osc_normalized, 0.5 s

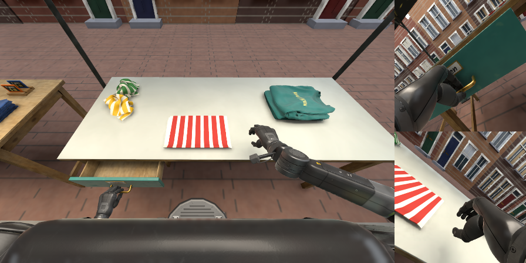R 399 -258 932, 42 3 -90, 90 8 43, 30, tips 15 24 124, 21 69 125, 4 70 125, -12 70 122, -27 72 110. L 219 413 677, 63 0 -77, -77 1 -63, 0, tips 15 -36 124, 17 -51 125, 4 -52 124, -12 -53 122, -28 -51 109. Base. Head 0 54. Camera 64 1 1447, 59 0 -81, 0 -100 0

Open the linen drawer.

[-0.002, 0.001, 0.001, 0.000, 0.000, 0.000, 0.36, 0.000, 0.000, 0.000, 0.000, 0.000, 0.000, 0.000, 0.000, 0.000, 0.000, 0.000, 0.000, 0.000, 0.000, 0.000, -0.247, 0.002, -0.001, -0.010, 0.038, -0.001, 1.00, 0.000, 0.000, 0.000, 0.001, -0.010, 0.006, -0.001, -0.007, 0.005, 0.000, 0.000, 0.000, 0.000, 0.000, 0.000, 0.000, 0.000, 0.000, 0.000, 0.000]
